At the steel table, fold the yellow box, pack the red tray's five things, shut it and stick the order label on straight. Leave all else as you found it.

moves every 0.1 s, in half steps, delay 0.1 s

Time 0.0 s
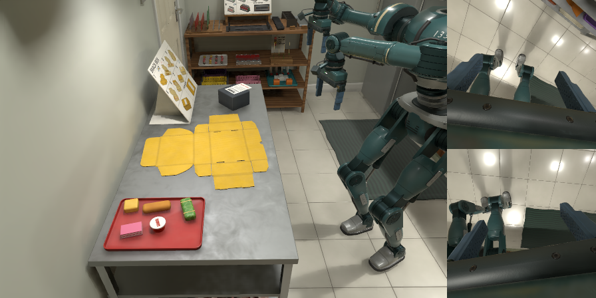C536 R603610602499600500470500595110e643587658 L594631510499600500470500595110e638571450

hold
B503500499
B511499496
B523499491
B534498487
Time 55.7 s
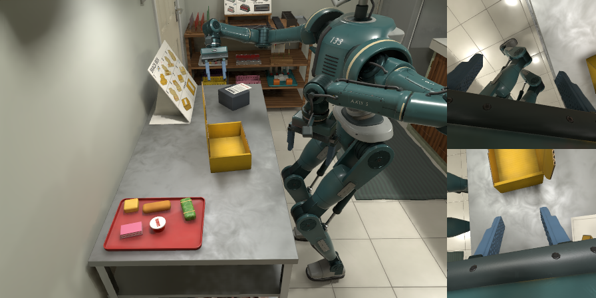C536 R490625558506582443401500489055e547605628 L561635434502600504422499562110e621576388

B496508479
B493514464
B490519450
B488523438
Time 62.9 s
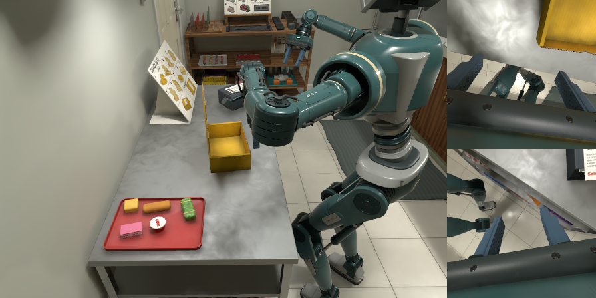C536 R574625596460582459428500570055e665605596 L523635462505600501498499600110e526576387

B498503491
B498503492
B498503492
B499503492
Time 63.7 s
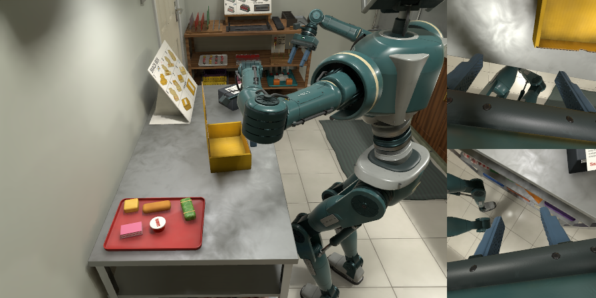C536 R579625596458582461432500573055e670605592 L522635465505600501503499600110e521576389

B498502494
B499502494
B499502495
B499502495
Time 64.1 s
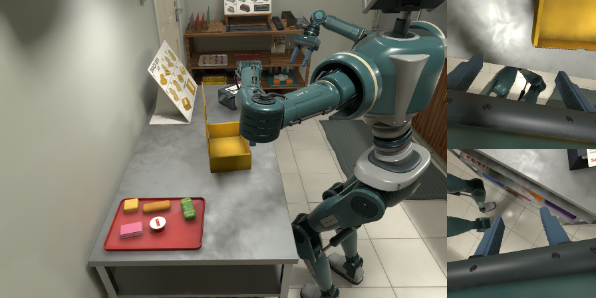C536 R582625596457582462433500574055e672605590 L522635466505600501505499600110e519576390

B499501496
B500501497
B500501497
hold
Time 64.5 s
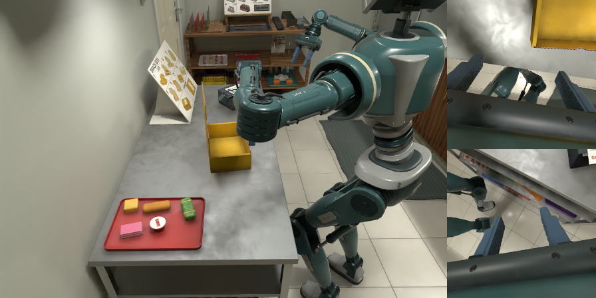C536 R583625596457582463434500575055e673605589 L521635466505600501506499600110e518576391

B499501498
hold
B499501498
B498503490
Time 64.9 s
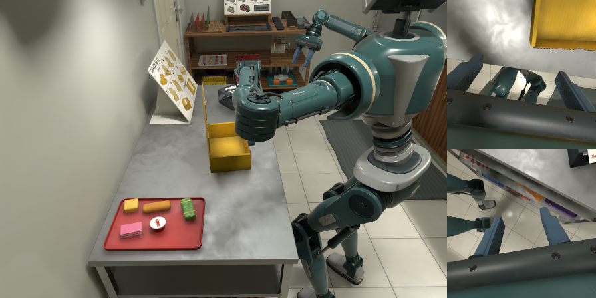C536 R583625595457582463435500576055e673605588 L521635466505600501507499600110e517576391

B495509476
B493513466
B494511470
B497505485
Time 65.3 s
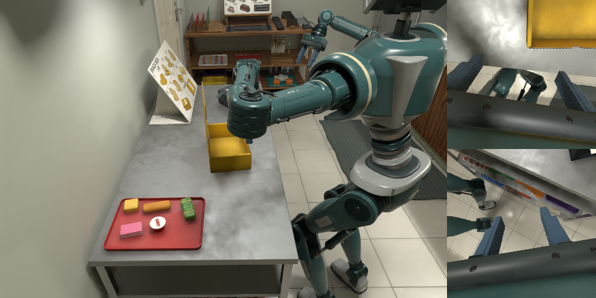C536 R590625595455582466439500579055e679605582 L520635469505600500513499599110e512576394

hold
hold
hold
hold
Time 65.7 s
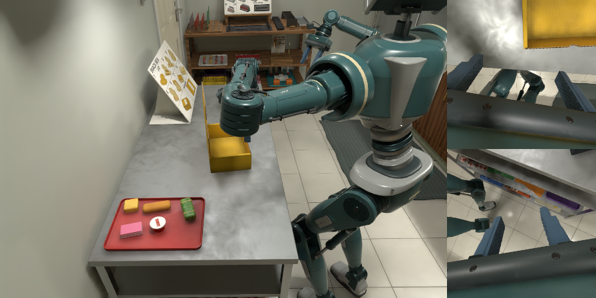C536 R593625594454582467441500581055e682605579 L520635471505600500515499599110e509576396

hold
L486500461500496500500
L471500423500492497500
L463496406500490497500
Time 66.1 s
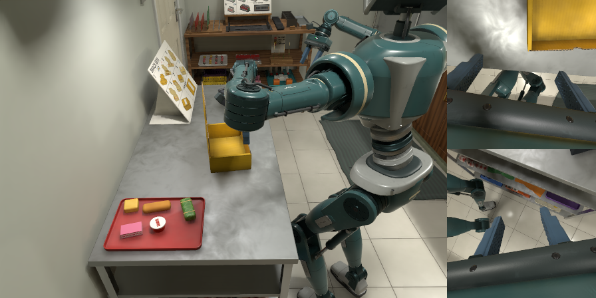C536 R592625594454582467441500581055e682605579 L518636466505600500514499599110e512572394

L457496411500490497500
L449494416500488497500e572458463
L444492419500488497500e557478471
L439492423500490497500
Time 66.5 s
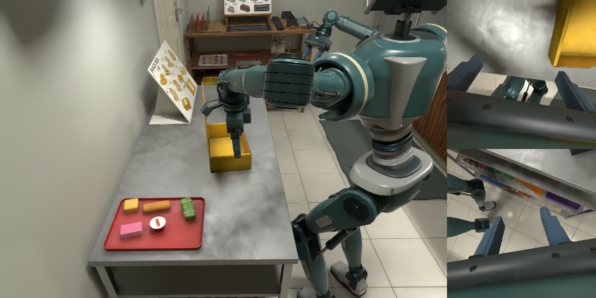C536 R592625594454582467441500581055e682605579 L508635447508600501506499600110e531554383

L434492427497490498500
L427488434497490498500
L423486439498490499500
L420484447500490497500
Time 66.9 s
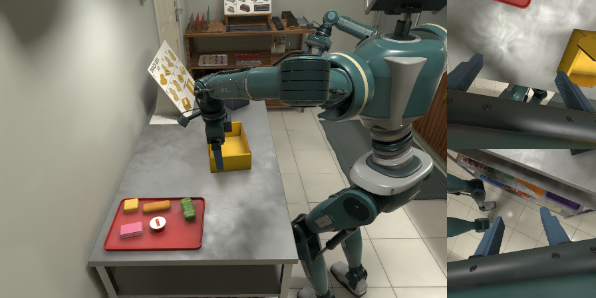C536 R592625594454582467441500581055e682605579 L496633434510600501499499600110e537552380

L418480457500490497500
L412478468498490499500
L416478478498490499500
L446486487
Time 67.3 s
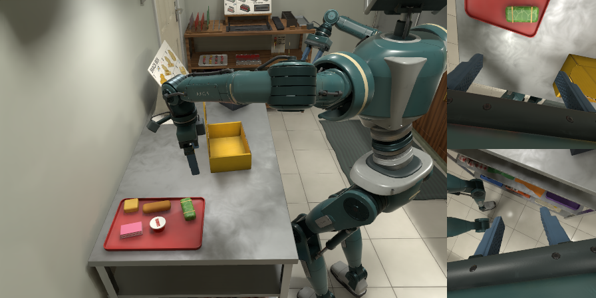C536 R592625594454582467441500581055e682605579 L476628424512599502491499600110e532555382

L479494495
hold
hold
L500514500500514500495
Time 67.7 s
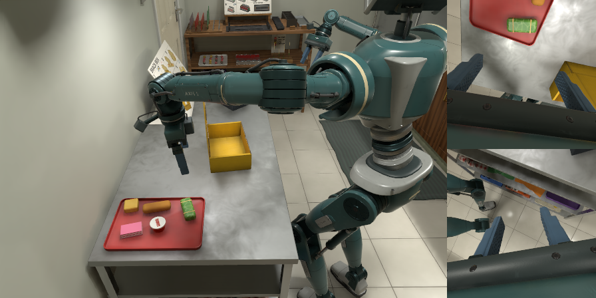C536 R593625594454582467441500581055e682605579 L472627423512599502489500599110e528557384

L498526499500530503490
L498532499502538504500
L497530498502538504495
L497530498502538501500
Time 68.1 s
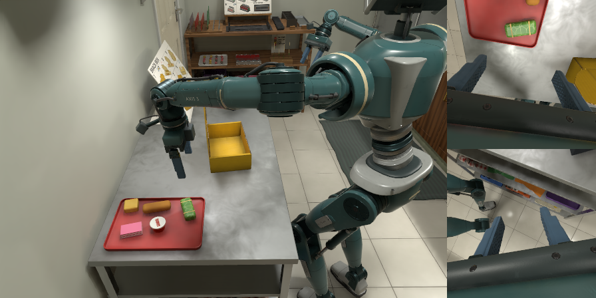C536 R592625594454582467441500581055e682605579 L471632423510599500510499599096e527559384

L497532498500538503496
L498532499502536504500
L498530499502536504495
L498530499502538504500
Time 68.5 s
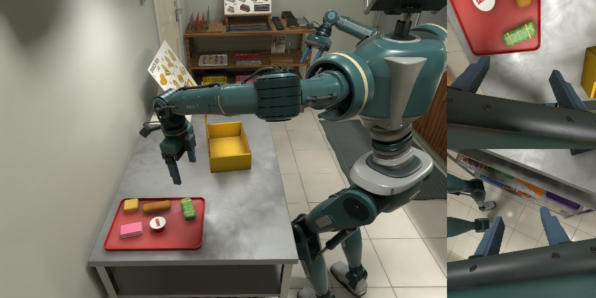C536 R592625594454582467441500581055e682605579 L471638422508600499536498593087e526561383

L496530499502538504495
L497530498503538502500
L497530498502538501495
L497530498500536503500
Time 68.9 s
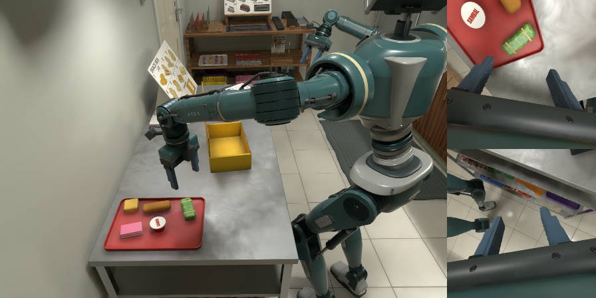C536 R592625594454582467441500581055e682605579 L470645422506600499561497579077e525563383

L497532498502536504495
L498530499502538504500
L498530499502538504495
L498530499502538504500
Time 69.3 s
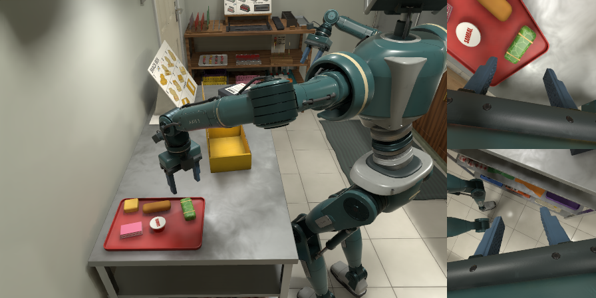C536 R592625594454582467441500581055e682605579 L470651422503600499580498560067e524564384

L498532499502536504495
L497532498500536503500
L497528498500534503500
L498518499502522501500
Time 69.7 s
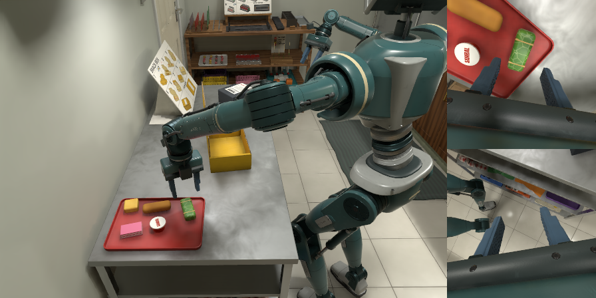C536 R592625594454582467441500581055e682605579 L469658421501600499593500536061e523566384

L500506500
hold
L500498500500500500500
L500500500
L500504500
L500530500
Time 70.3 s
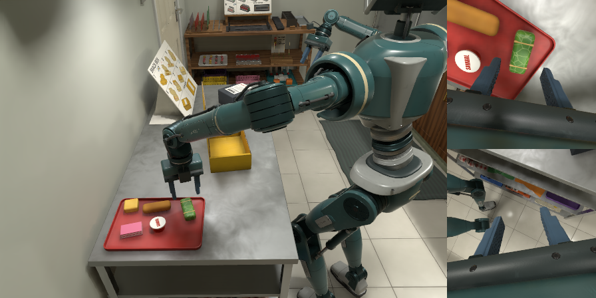C536 R592625594454582467441500581055e682605579 L469659421500600500595500530061e522567384

L500556500
L500564500
L500554500
L498542499
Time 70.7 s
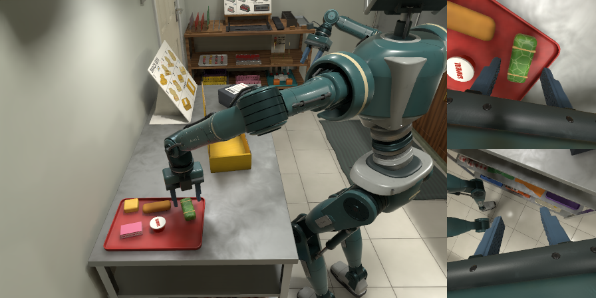C536 R592625594454582467441500581055e682605579 L469669421501600500595499530061e519570386

L500534500
L500520500
hold
hold
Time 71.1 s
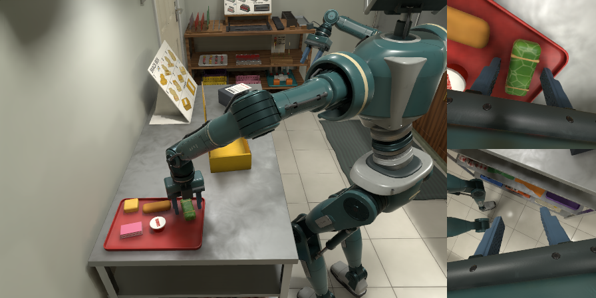C536 R592625594454582467441500581055e682605579 L469676421500600500595500530061e516573388

L500500500500500500482
L500500500
hold
hold
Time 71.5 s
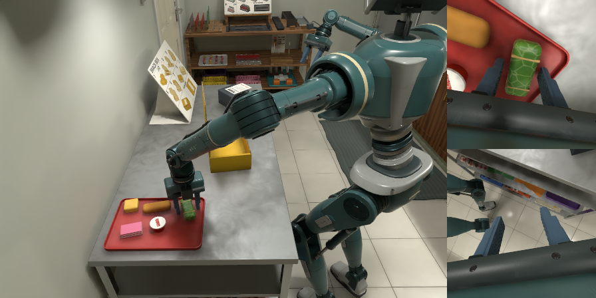C536 R592625594454582467441500581055e682605579 L469676421500600500595500530048e516573388

hold
hold
L500500500500500500497
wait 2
L500500500500500500497
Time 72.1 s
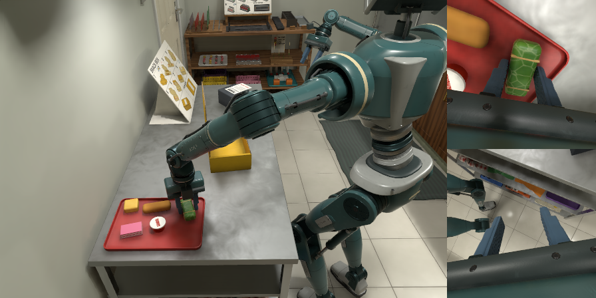C536 R592625594454582467441500581055e682605579 L469676421500600500595500530040e516573388

hold
L500500500500500500497
hold
L500500500500500500497
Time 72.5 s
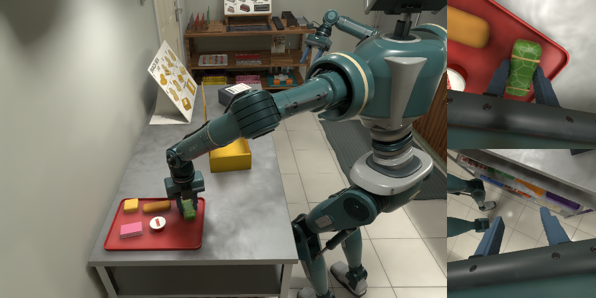C536 R592625594454582467441500581055e682605579 L469676421500600500595500530036e516573388

hold
hold
L510478502
L527440507500502500500
L544414511500504500500e551454465
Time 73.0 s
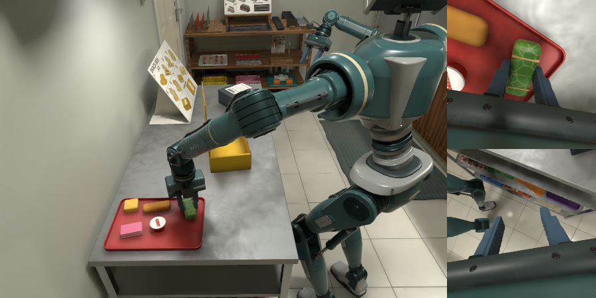C536 R592625594454582467441500581055e682605579 L470673422500600500595500530034e517572388

L557416516500506500500
L569432524500506500500
L578450535500508500500
L584468547501508498500
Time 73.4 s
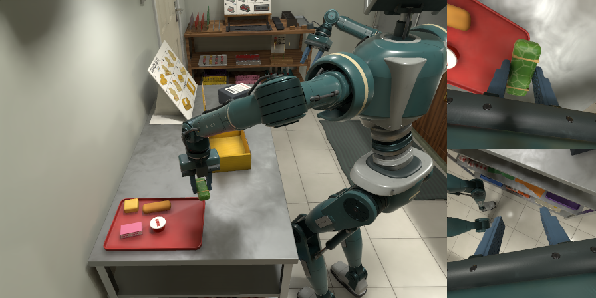C536 R592625594454582467441500581055e682605579 L483657426500600500597501526035e527563382

L586482558501508498500
L582492567501508498500
L575498577500508497500e475516507
L562500582500506497500
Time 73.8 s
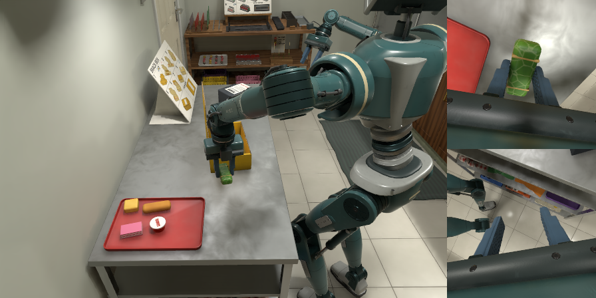C536 R592625594454582467441500581055e682605579 L500653438500600500598500520035e531558381

L547502589500506500500
L534504594500506500500
L521506600501506498500
L506506604501504498500
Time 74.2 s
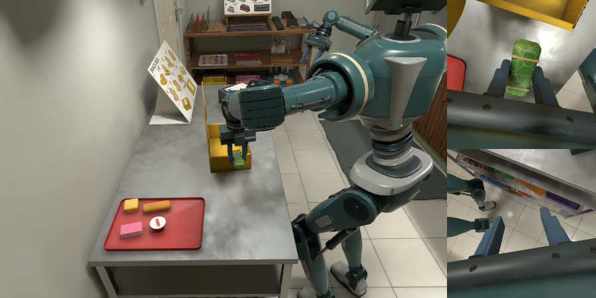C536 R592625594454582467441500581055e682605579 L509654457500600500599500515034e519568387

L495506609500504500500
L488506611502504501500
L487506613502504501500
L491504586500504500500
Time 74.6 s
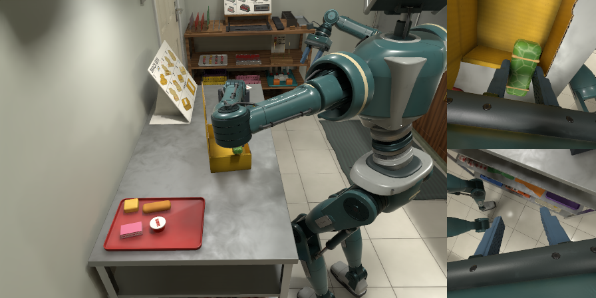C536 R592625594454582467441500581055e682605579 L508655480500600500599500513035e504588403

L496500544
hold
hold
hold
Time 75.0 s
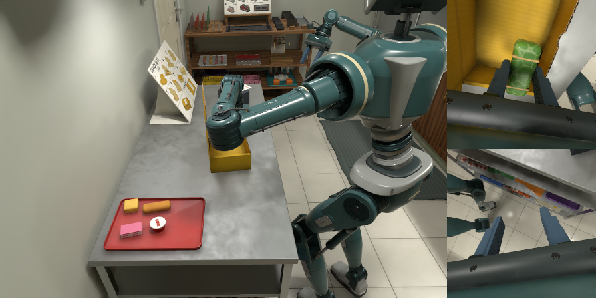C536 R592625594454582467441500581055e682605579 L507655488500600500599500511035e500598414

hold
L500538500
L500572500
L500584500
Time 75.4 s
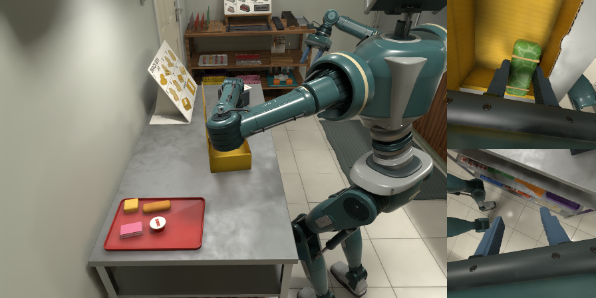C536 R593625594454582467441500581055e682605579 L507660488500600499599500511034e501598414

L500574500
L501558498
L501540498500500500511e499506504
L500520500
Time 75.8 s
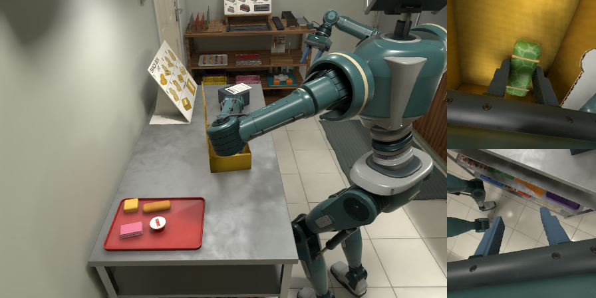C536 R592625594454582467441500581055e682605579 L507674488500600499599500511035e501603415

hold
hold
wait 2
L500454500
L500412497500498500500
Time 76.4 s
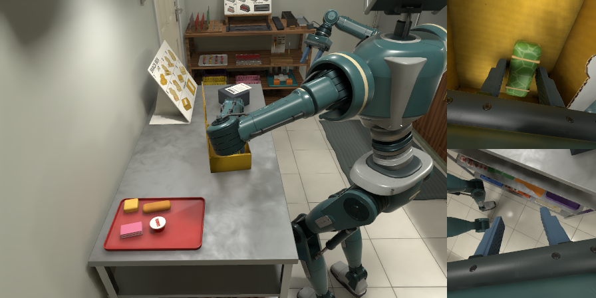C536 R592625594454582467441500581055e682605579 L507676488500600500599500511045e501603416

L501402484502492501500
L505424465500486500500
L507450441498476499500
L508470422498468499500
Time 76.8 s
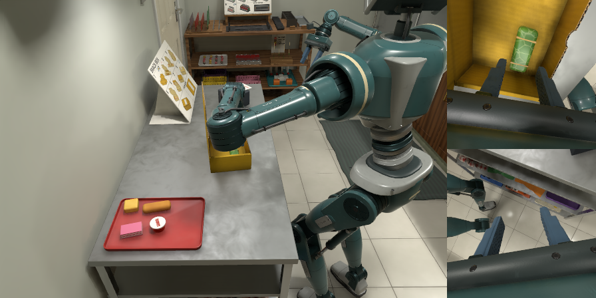C536 R592625594454582467441500581055e682605579 L508659485500600500599500516045e502595410

L510484409500464500500
L512492403500462500500
L506494404500460500500
L499494407500460497500e568416440
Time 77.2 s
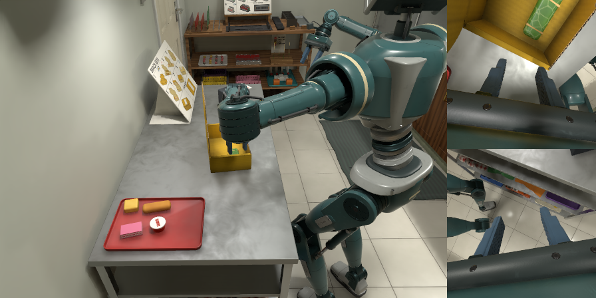C536 R592625594454582467441500581055e682605579 L510654467499600500591501540045e510578395

L487494410500462500500e571430447
L475496414500462500500e566442461
L458498420498460499500
L447498426498460499500
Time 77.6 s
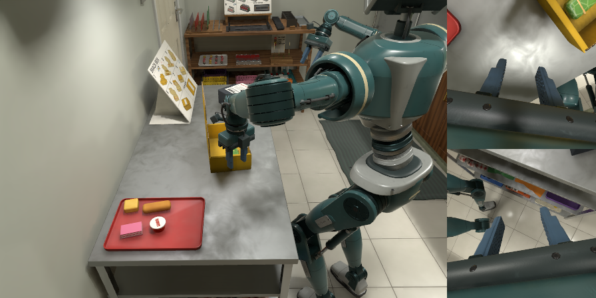C536 R592625594454582467441500581055e682605579 L507653448500600500576500565045e525563384

L436500431500460500500
L427500437500460500500
L421502445499460502500
L419506456499462502500
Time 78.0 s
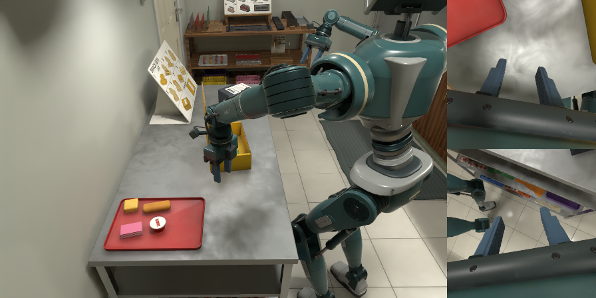C536 R592625594454582467441500581055e682605579 L495653433500600501554499584045e531558381

L414508467500462500500
L410510476500460500500
L407512486499460502500
L405514492499460502503
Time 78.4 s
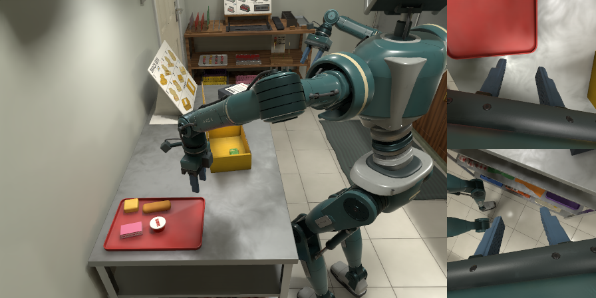C536 R592625594454582467441500581055e682605579 L477655426500600501528499596045e526562383

L403514496500460500500
L402516497500460500500
L401516499499462502500
L407514501499464502500
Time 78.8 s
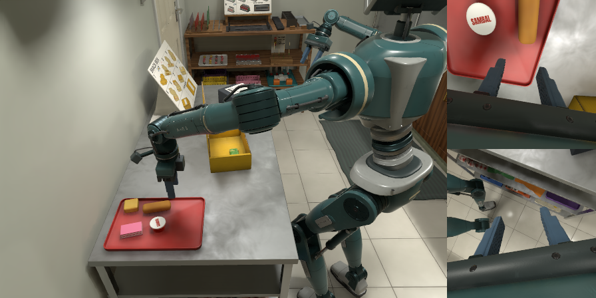C536 R592625594454582467441500581055e682605579 L457658424501600501499499600049e515572390

L441508500499476502500
hold
hold
L500498500
